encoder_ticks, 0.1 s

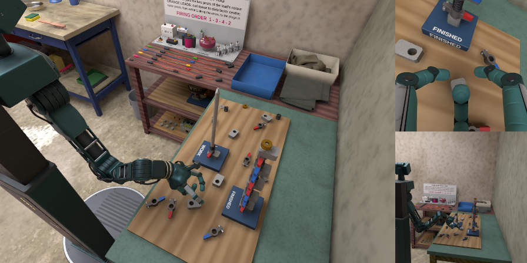R joints 97 22 112 44 -88 94, 104 -538 75, -1 -69 -73, -99 12 -9, 41, tips 0 -30 146, 30 17 152, 19 -11 99. Torso joints 546. Base. Camera -255 -682 842, 63 27 -73, 40 -91 2
3147,2301,3326,2544,1041,3113,41,0,-30,146,30,17,152,19,-11,99,546,0,0,2048

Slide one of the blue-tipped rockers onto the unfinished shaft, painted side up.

3222,2365,3197,2615,1030,3023,41,0,-30,146,29,18,152,19,-10,99,546,0,0,2048
